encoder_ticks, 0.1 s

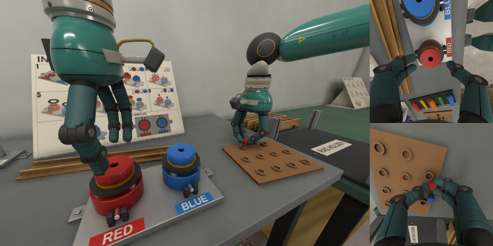R joints 67 82 -61 111 -93 80 -142, 426 -344 35, 0 -2 -100, 99 11 0, 6, tips 0 -12 145, 12 12 146, -12 10 146. L joints 101 37 -74 107 -86 88 -103, 384 -1 114, 0 1 -100, -97 23 0, 61, tips 0 40 145, 12 -38 146, -12 -39 146. Torso joints 468. Base. Head -23 20. Camera 193 -37 208, 86 -37 -34, -40 -92 0
2806,2984,1350,3305,987,2959,432,6,0,-12,145,12,12,146,-12,10,146,3200,2471,1201,3265,1071,3054,882,61,0,40,145,12,-38,146,-12,-39,146,468,0,0,2048,1782,2276

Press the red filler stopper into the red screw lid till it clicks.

2816,2993,1358,3313,1000,2973,433,0,0,9,134,12,-6,139,-12,-4,139,3191,2498,1204,3286,1071,3054,874,61,0,40,146,12,-39,146,-12,-38,146,468,0,0,2048,1783,2276
